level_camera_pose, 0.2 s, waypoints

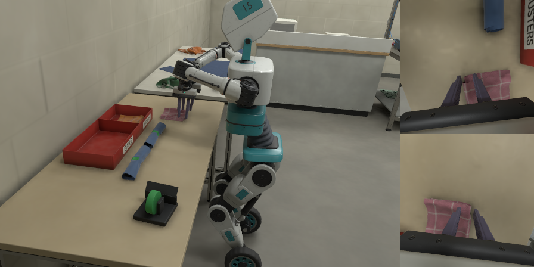R -46 734 1957, -11 99 2, 98 11 -15, 36. L -65 735 1829, -5 100 1, -99 -5 15, 33. Base. Camera 770, 2 42 91, 100 -5 0
R489683739489599502598511485036 L484684707495600501401495515033 B500500500

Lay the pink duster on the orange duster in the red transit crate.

R488688739490599502598511485036 L484688707495600500401495515033
